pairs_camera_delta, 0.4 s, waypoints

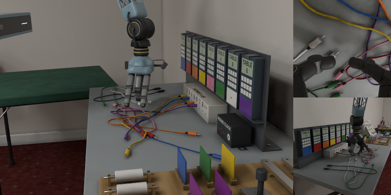R -20 7 1377, 1 97 23, -19 23 -96, 24, tips 0 -24 158, 30 125 157, 0 23 160, -30 125 157. Base. Camera 411, -3 -96 -27

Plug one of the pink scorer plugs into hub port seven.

position x=-54 y=+18 z=+15 rotation rx=-0.1 ry=-0.4 rz=-0.3 grip=-1 thumb thumb_x=+0 thumb_y=+0 thumb_z=+0 index index_x=+0 index_y=+0 index_z=+0 middle middle_x=+0 middle_y=+0 middle_z=+0 ring ring_x=+0 ring_y=+0 ring_z=+0 | base forward=+0 left=+0 turn_left=+0.0
